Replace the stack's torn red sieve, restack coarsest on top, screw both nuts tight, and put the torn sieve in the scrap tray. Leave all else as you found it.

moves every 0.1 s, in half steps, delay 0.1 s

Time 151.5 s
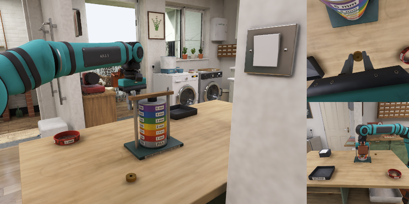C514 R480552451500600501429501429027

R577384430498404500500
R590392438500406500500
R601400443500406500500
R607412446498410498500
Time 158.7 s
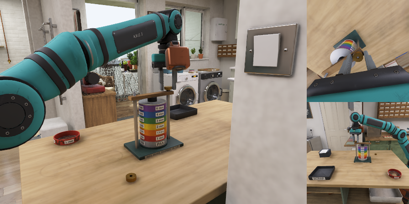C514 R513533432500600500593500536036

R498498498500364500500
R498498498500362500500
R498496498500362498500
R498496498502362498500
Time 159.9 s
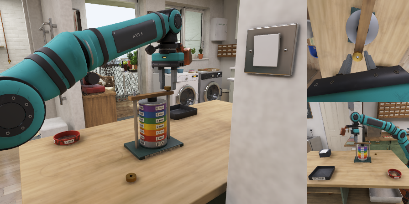C514 R513532432500600500408500539036

R500498498500362500500
R500496498500362500500
R498496498500362500500
R498496498500364500500
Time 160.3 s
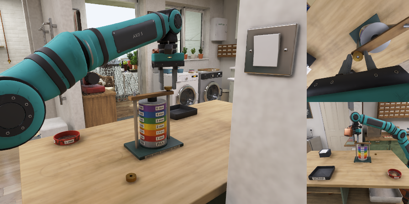C514 R513532432500600500408500462036

R498498498500364500500
R498498498500364500500
R498498498498370500500
R498496498498406500500
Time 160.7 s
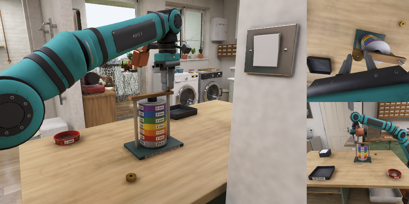C514 R513532432500600500461501408036

R498498498498456500480
R500498498500528500500
R498498498500586500500
R498498498500624500500
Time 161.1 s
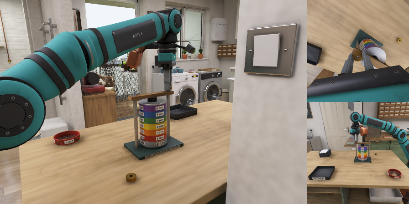C514 R513532432500600500463500407027

R498498498500640500500
R498498498502642500500
R498498498502644500500
R498498498502642500500
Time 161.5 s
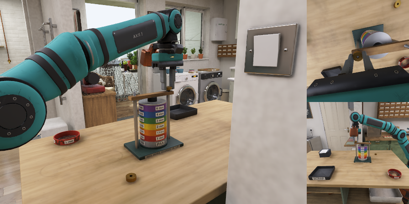C514 R513532432500600500407500462027

R498498498500642500500
R498498498500642500500
R498498498500642500500
R498498498500642500500
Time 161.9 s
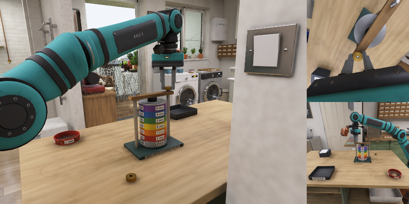C514 R513532432500600500409500542027

R498498498500642500500
R498498498500644498500
R498498498500644498500
R498498498500642500500
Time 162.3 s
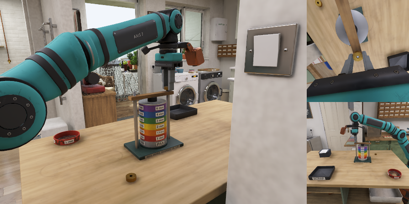C514 R513532432500600500469500595027

R498498498500642500500
R498498498500642500500
R498498498500642500500
R496498501500642500500
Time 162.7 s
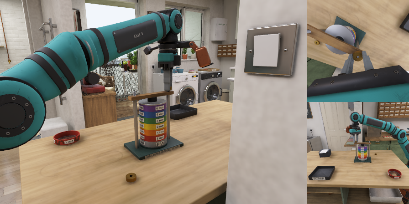C514 R513532432500600500548500587027

R496498501500642500500
R496498501500642500500
R498498500500642500500
R498498500500638500500
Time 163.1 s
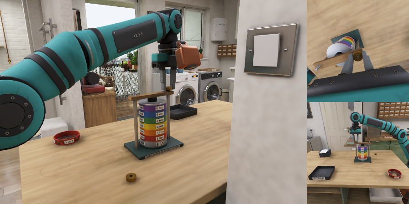C514 R513532432500600500597500524027

R498498500500602500500
R498498500500558500500
hold
hold
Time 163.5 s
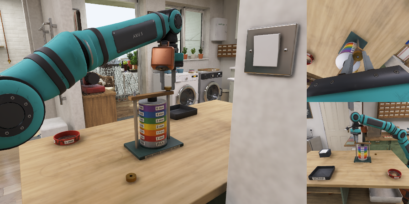C514 R513533432500600500598500480027

hold
hold
R498498500500454500510
R498498500500408500509
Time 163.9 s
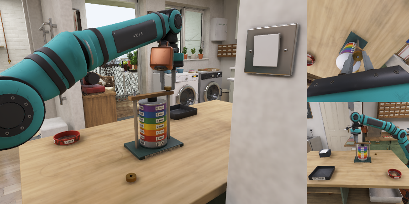C514 R513533432500600500599500483033

R498498500500370500500
R498496498500360500500
R497496496500358500500
R498496498500358500500
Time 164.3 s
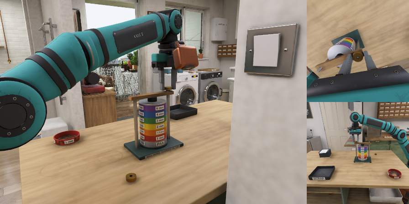C514 R513533432500600500583500556036

R498498498500358500500
R498498498502358498500
R498498498502358498500
R497496496502356500500
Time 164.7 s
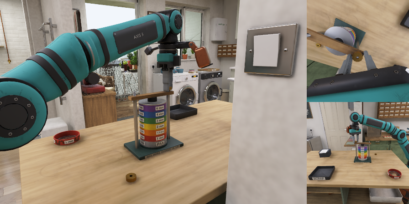C514 R513533432500600500516500599036

R498496498500356500500
R500498498500358500500
R498498498500358500500
R498496498502358500500
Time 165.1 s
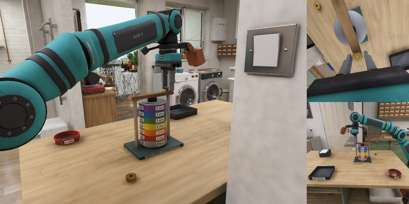C514 R513533432500600499438500579036

R498496498502358500500
R500496498500358500500
R500498498500358500500
R498498498500358500500
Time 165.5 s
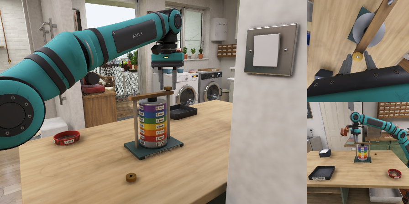C514 R513532432500600500400500508036

R498498498500358500500
R498496498500358500500
R498498498500364500500
R500498498500402502500
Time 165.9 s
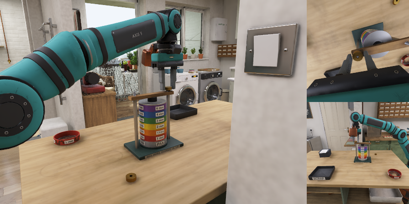C514 R513532432501600500426501433036

R500498498500454502480
R500498498500528500500
R498498498500586500500
R498498498500624500500
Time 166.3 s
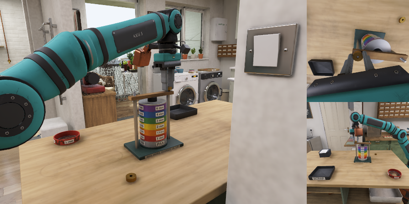C514 R513532432500600500428500431029

R498498498500638500500
R498498498500642500500
R498498498500642500500
R498498498500644500500
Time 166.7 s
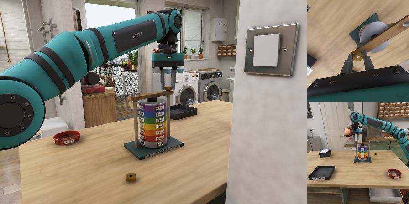C514 R513532432500600500400500504029

R498498498500644500500
R498498498500642500500
R498498498500642500500
R498498498500642500500
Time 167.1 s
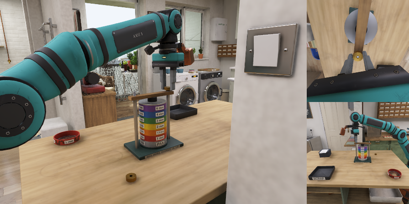C514 R513532432500600500435500576029

R498498498500642500500
R498498498500642500500
R498498498500642500500
R498498498502642500500
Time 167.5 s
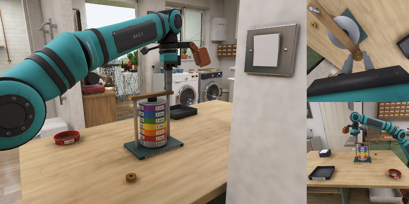C514 R513533432500600500511500599029

R498498498502642500500
R498498500502644500500
R498498500500644500500
R498498500500642500500
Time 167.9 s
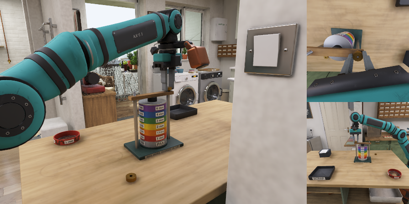C514 R513533432500600500581500559029

R498498500500642500500
R498498500500634500500
R498498500500598500500
hold
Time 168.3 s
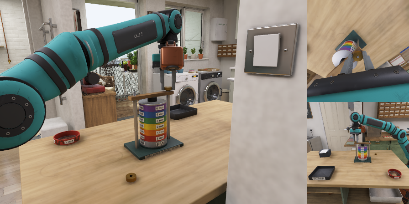C514 R513533432500600500599500488029

hold
hold
hold
hold
R498498500502454500510
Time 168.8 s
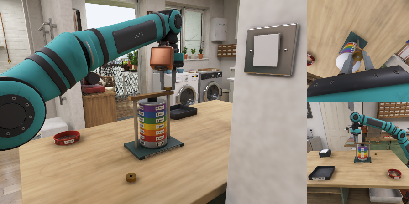C514 R513533432500600500598500479029

R498498500502408500507
R498498500500372500500
R498496498500360500500
R497496496500358500500
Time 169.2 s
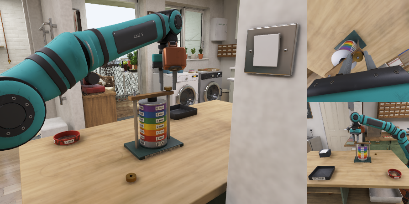C514 R513533432500600500596500528036

R497496496500358500500
R497498496502358500500
R498498498502358498500
R498498498502358500500
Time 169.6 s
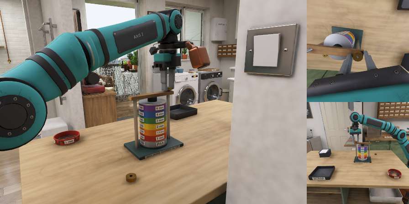C514 R513533432499600500545500589036

R498496498500358498500
R498496498500358500500
R498498498500356500500
R498498498502356500500
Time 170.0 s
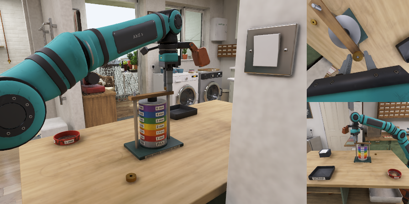C514 R513533432500600499465500594036

R500498498502358500500
R500496498502358500500
R500496498500358500500
R498498498500358500500
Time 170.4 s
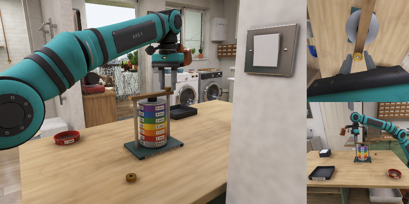C514 R513533432500600500408500538036

R498498498500358500500
R498498498500358500500
R498496498500358500500
R498498498500366500500
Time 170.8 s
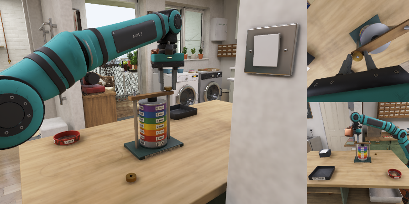C514 R513533432501600500409500458036

R498498498500404500500
R500498498500454500480
R500498500500526502500
R500498500500586502500
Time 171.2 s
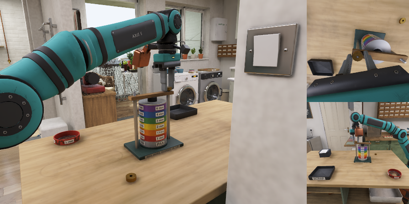C514 R513533432501600500441501420028

R498498498500624500500
R498498498500640500500
R498498498500644500500
R498498498500644500500
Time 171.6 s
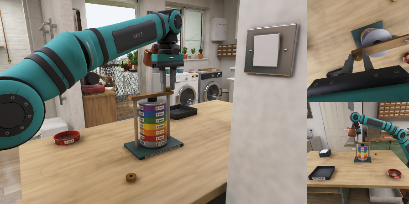C514 R513533432500600500403500474027

R498498498500642500500
R498498498500642500500
R498498498500642500500
R498498498500642500500
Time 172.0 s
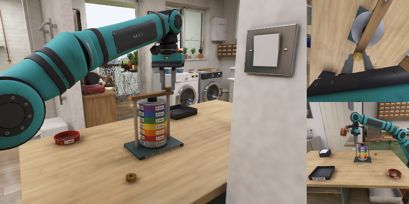C514 R513533432500600500415500553027

R498498498500642500500
R498498498500642500500
R498498498500642500500
R496498499500642500500
